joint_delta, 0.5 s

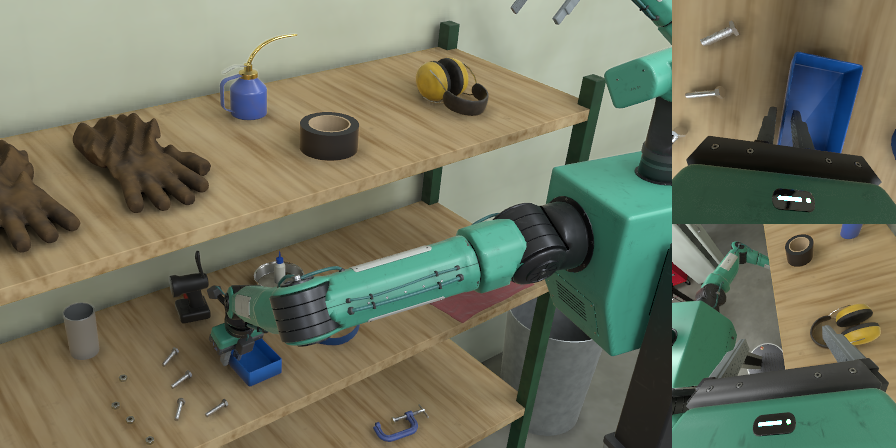R joints 117 30 -69 77 -39 90 -30, 523 -49 1626, -18 71 -68, 98 18 -7, 110. L joints 23 81 -55 86 -106 39 22, 498 662 908, 33 8 -94, 21 -98 -1, 22. Torso joints 810. Camera -849 1052 2085, 78 -37 -51, -40 -91 4

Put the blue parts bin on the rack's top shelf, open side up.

L498502500501501494500487
